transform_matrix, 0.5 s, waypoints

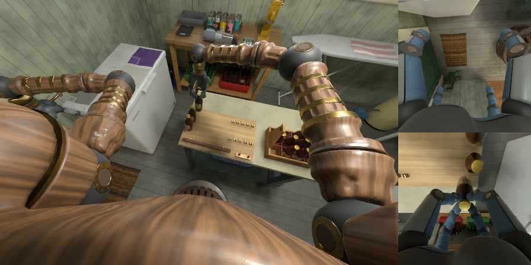R 721 138 210, 1 0 -100, 75 66 1, 19, tips 0 -19 177, 19 0 178, 0 20 178, -19 0 178. L 334 812 235, -1 0 -100, 61 -80 0, 195, tips 0 110 179, 110 0 179, 0 -110 179, -110 0 179. Base. Camera 102 19 884, 45 8 -89, 19 -98 0
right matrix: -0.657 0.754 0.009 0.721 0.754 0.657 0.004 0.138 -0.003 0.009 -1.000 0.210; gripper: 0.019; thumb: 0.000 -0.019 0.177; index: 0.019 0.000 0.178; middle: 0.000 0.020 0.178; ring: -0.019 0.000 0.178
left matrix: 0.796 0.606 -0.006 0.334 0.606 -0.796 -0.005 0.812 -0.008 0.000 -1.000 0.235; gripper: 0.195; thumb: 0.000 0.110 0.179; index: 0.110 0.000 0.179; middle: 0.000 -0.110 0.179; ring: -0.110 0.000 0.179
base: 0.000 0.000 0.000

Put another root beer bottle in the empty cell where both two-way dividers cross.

right matrix: -0.657 0.754 0.002 0.697 0.754 0.657 0.003 -0.059 0.001 0.003 -1.000 0.241; gripper: 0.005; thumb: 0.000 0.003 0.163; index: -0.016 0.000 0.153; middle: 0.000 -0.014 0.154; ring: 0.016 0.000 0.154
left matrix: 0.796 0.606 -0.007 0.334 0.606 -0.796 -0.001 0.811 -0.006 -0.003 -1.000 0.236
